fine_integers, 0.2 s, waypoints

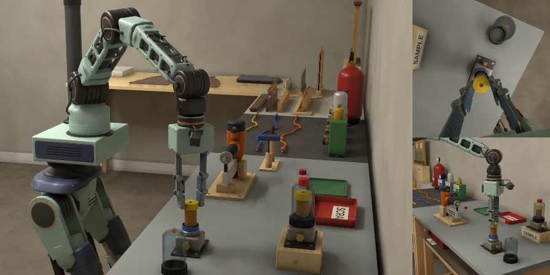R 486 -431 132, 0 0 -100, -79 -61 0, 37. Camera 877 -1858 636, -23 94 -23, 97 24 1
48588,-43134,13159,28216,-13780,74,3704

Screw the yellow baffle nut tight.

48588,-43134,13159,25856,-17957,83,3209
